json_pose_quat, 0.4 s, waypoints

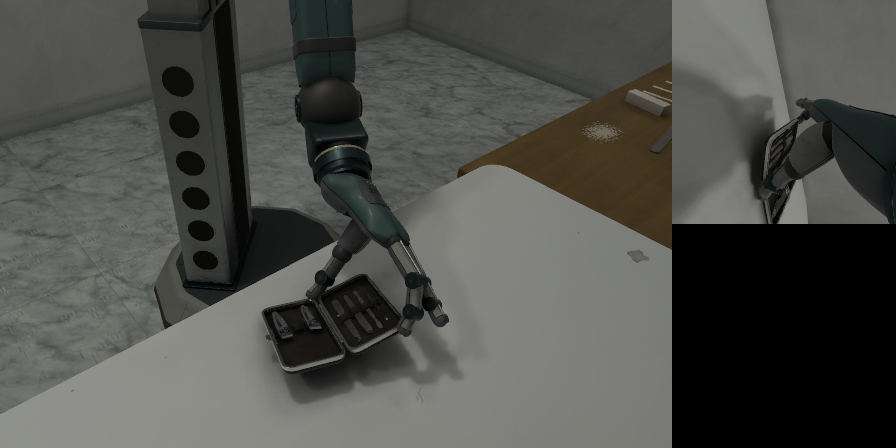R 271 -703 25, -22 -60 -77, 74 -61 26, 96, tips 11 -9 124, 26 142 99, 3 122 115. Camera 275 -1113 451, -5 79 -61, 100 8 3
{"arm": {"position": [0.271, -0.703, 0.025], "rotation": [0.250, 0.868, 0.362, -0.233], "gripper": 0.096, "thumb": [0.011, -0.009, 0.124], "index": [0.026, 0.142, 0.099], "middle": [0.003, 0.122, 0.115]}}

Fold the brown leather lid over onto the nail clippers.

{"arm": {"position": [0.273, -0.703, 0.023], "rotation": [0.217, 0.879, 0.364, -0.220], "thumb": [0.010, -0.006, 0.125], "index": [0.026, 0.143, 0.098], "middle": [0.003, 0.119, 0.116]}}
